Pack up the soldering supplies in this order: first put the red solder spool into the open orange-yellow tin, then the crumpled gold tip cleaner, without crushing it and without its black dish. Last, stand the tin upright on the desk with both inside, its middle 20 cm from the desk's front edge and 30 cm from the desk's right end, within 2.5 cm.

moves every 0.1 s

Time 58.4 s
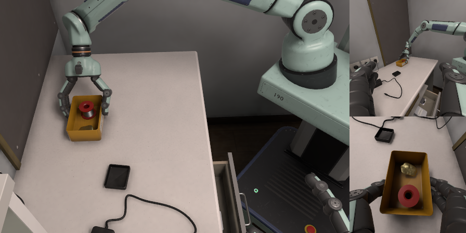C551 R425709427503579439400500496094t500440677i515557678m485557678e497605463 L552649314435507576576504565153t500592677i515409678m485409678e651584298

Rt500525498i500478499m500480499
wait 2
R503489501m500482499
R508480502
R521477507t500523498i500480498
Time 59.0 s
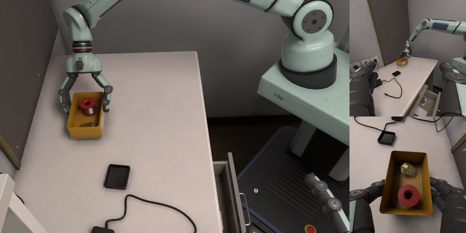C551 R428704427502579439400500496094t500440677i515557678m485557678e499601464 L552649314435507576576504565153t500592677i515409678m485409678e651584298

R535483512
R544490516m500483499
R548495517i500481499e519467512
R550499517t500522499e518472512
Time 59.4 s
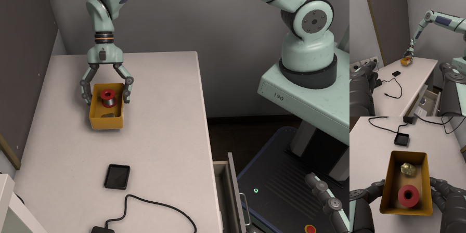C551 R446701434502579439400499496094t500440677i515557678m485557678e507585468 L552649314435507576576504565153t500592677i515409678m485409678e651584298

R549499517e518475513
R548499518e518477514
R547499517e518480513
R544500515500499499500
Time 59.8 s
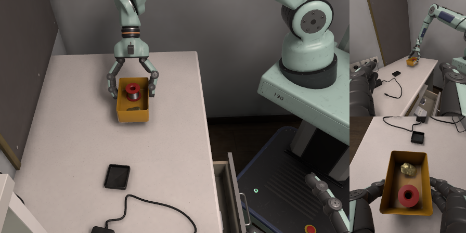C551 R466701441502579439400499496094t500440677i515557678m485557678e515575474 L552649314435507576576504565153t500592677i515409678m485409678e651584298

R538502513
R527507510
R517512507
R509514503
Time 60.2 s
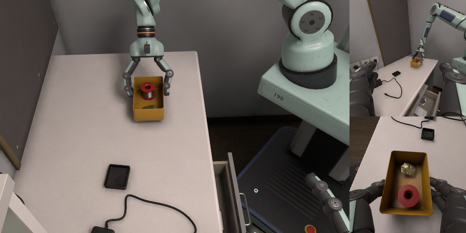C551 R477705444503579438400500496094t500440677i515557678m485557678e518572478 L552649314435507576576504565153t500592677i515409678m485409678e651584298

R503512501
R501510500
R500507500
R500504500
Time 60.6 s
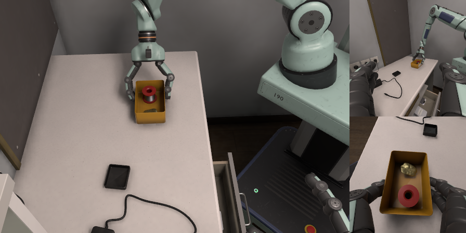C551 R477709444503579438400500495094t500440677i515557678m485557678e516575478 L552649314435507576576504565153t500592677i515409678m485409678e651584298

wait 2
R500500500t500511500i500491500m500492500
Rt500499500i500499500m500499500
Ri500501500m500501500
hold
Rt500501500i500501500m500501500
Rt500499500i500501500m500501500
Rt500495500i500505500m500505500
Rt500494500i500506500m500506500
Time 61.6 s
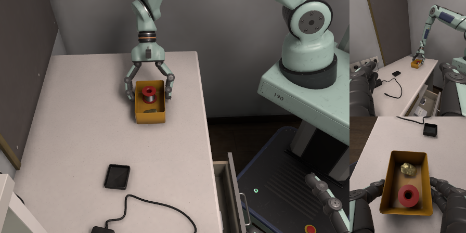C551 R477709444503579438400500495101t500436677i515560678m485560678e515576478 L552649314435507576576504565153t500592677i515409678m485409678e651584298

Rt500496500m500504500
R500500500t500499500i500502500
Rt500501500
hold
R500495501t500498500i500503500m500503500
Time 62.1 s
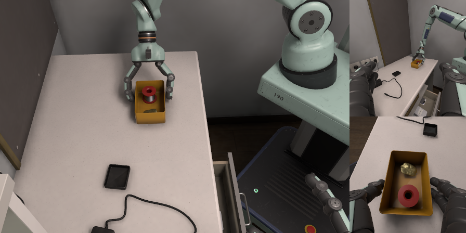C551 R477709444503579438400500495108t500434677i515565678m485564678e515576478 L552649314435507576576504565153t500592677i515409678m485409678e651584298

R500486504t500494500i500506500m500507500
R500475507t500491500i500509500m500509500
R500466509t500489500i500510500m500511500
R500462510t500492500i500508500
